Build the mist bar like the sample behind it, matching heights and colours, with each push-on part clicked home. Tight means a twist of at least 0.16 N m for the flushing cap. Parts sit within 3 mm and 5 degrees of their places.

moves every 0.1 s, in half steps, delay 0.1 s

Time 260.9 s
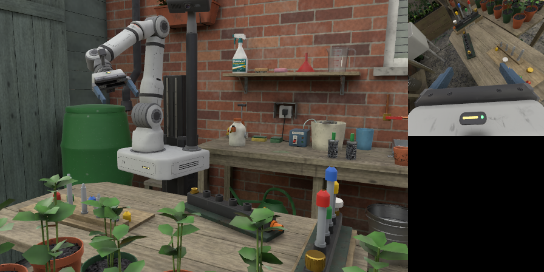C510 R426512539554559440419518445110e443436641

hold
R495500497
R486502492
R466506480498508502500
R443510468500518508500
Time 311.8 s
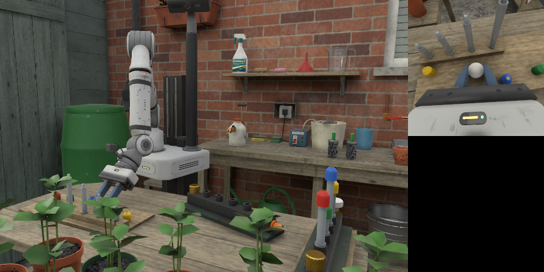C510 R422588479459565436415499553034e442465556

R506462499
R517454495500498500500
R542452486500492500500
R569458477500486500500
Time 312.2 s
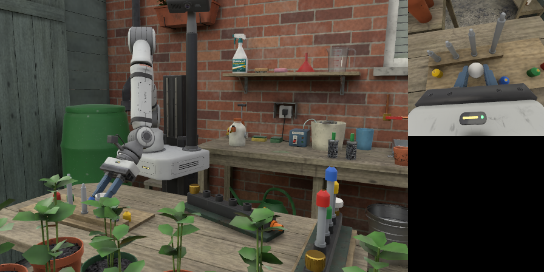C510 R425580478461565435414499551034e443460561

R592468470500482500500
R607474465500480500500
R611476465500478500500
R611476463500478500500
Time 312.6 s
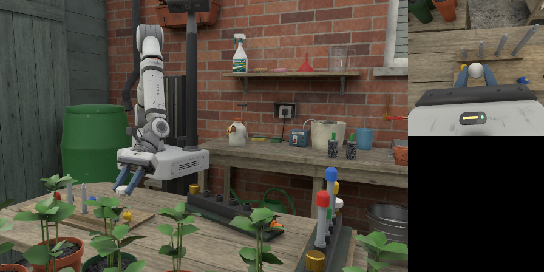C510 R446574472469565431408499540034e450459564

R611476463500480498500
R613478464500480498500
R613478464500480500500
R611478465500480500500
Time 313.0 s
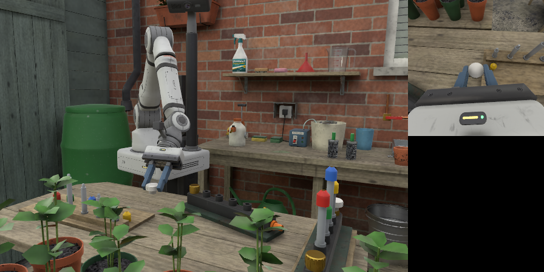C510 R469569465479565427404499527034e458461565

R611476465500482500500
R611476465500482498500
R613476464500484498500
R611478465500484500500
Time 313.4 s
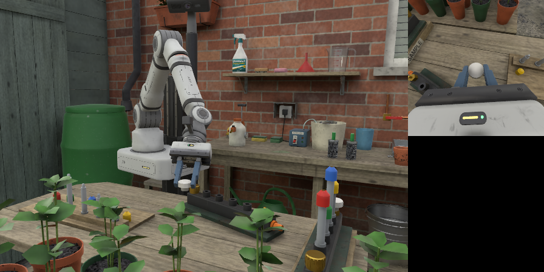C510 R491564458488566425401499515034e466465564

R612478467498484500500
R612478467498484500500
R611476465500486498500
R611476465500486498500
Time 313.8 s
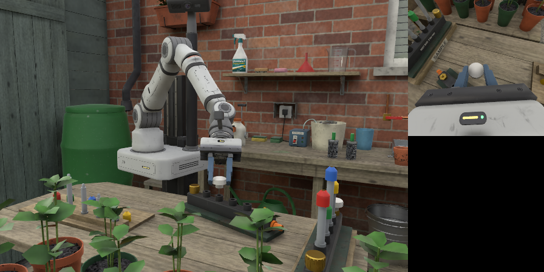C510 R514560451496565424400499505034e475472562

R606480468500486500500
R596486470500488500500
R581498475500492500500
R559510481498494500500
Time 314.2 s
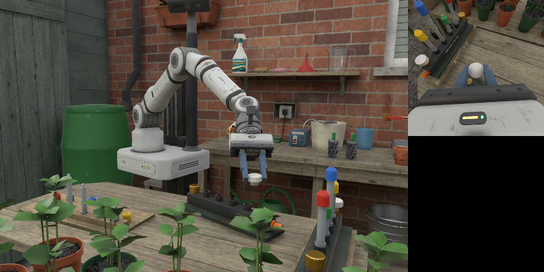C510 R534557445502566425400499497034e483482558

R535526489
R515536495
R502536500500500498500
R500524500
